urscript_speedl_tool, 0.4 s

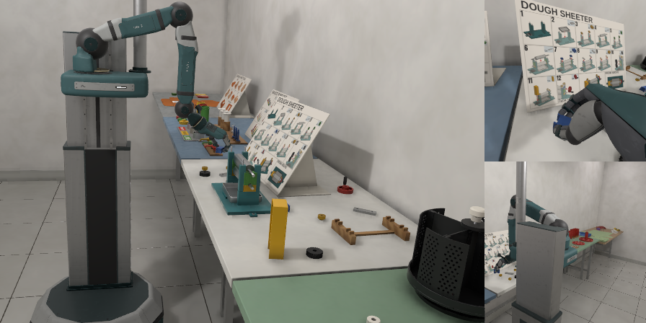R -61 457 1886, 22 84 50, 91 1 -41, 18, tips 15 31 124, 22 63 125, 5 64 125. Base. Camera 1389, 2 26 96, 100 -6 0

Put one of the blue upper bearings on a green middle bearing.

speedl(in_tool([-0.006, 0.213, -0.098, -0.17, -0.01, 0.26]), a=5)
rq_move(246)
set_thumb([0.000, 0.000, 0.000])
set_index([0.000, 0.000, 0.000])
set_middle([0.000, 0.000, 0.000])
set_base([0.000, 0.000, 0.000])
